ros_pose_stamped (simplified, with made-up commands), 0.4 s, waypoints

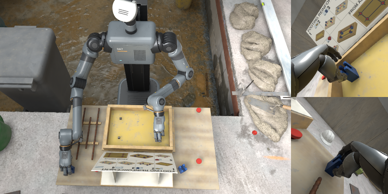R 768 -370 222, 39 -11 -91, 92 13 38, 39, tips 17 18 124, 26 73 125, 6 73 125, -13 40 66. L 558 172 266, 34 14 -93, -94 3 -34, 54, tips 17 -11 124, 27 -82 125, 6 -82 125, -13 -40 63. Base. Camera 966 120 1609, -45 -2 -89, -3 100 -1
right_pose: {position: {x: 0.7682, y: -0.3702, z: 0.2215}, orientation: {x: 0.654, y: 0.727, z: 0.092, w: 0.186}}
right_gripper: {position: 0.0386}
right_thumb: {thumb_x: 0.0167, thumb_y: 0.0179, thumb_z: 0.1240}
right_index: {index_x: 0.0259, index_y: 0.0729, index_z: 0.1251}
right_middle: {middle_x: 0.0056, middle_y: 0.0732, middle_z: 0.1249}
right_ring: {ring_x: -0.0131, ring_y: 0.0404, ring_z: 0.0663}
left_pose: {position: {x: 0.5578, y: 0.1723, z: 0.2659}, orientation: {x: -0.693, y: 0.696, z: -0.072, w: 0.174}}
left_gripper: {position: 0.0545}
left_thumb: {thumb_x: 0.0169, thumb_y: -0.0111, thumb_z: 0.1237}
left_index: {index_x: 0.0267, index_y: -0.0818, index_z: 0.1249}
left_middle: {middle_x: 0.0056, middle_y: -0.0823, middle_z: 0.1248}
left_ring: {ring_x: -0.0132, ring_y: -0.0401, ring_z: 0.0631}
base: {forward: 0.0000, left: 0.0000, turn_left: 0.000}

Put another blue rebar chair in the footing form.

right_pose: {position: {x: 0.7680, y: -0.3703, z: 0.2211}, orientation: {x: 0.655, y: 0.727, z: 0.092, w: 0.186}}
right_gripper: {position: 0.0217}
right_thumb: {thumb_x: 0.0185, thumb_y: 0.0356, thumb_z: 0.1198}
right_index: {index_x: 0.0253, index_y: 0.0649, index_z: 0.1233}
right_middle: {middle_x: 0.0056, middle_y: 0.0662, middle_z: 0.1223}
right_ring: {ring_x: -0.0131, ring_y: 0.0404, ring_z: 0.0633}
left_pose: {position: {x: 0.5759, y: 0.2233, z: 0.3109}, orientation: {x: -0.724, y: 0.665, z: -0.090, w: 0.159}}
left_gripper: {position: 0.0526}
left_thumb: {thumb_x: 0.0169, thumb_y: -0.0115, thumb_z: 0.1232}
left_index: {index_x: 0.0266, index_y: -0.0813, index_z: 0.1250}
left_middle: {middle_x: 0.0056, middle_y: -0.0818, middle_z: 0.1243}
left_ring: {ring_x: -0.0132, ring_y: -0.0404, ring_z: 0.0659}
base: {forward: 0.0001, left: 0.0000, turn_left: 0.000}
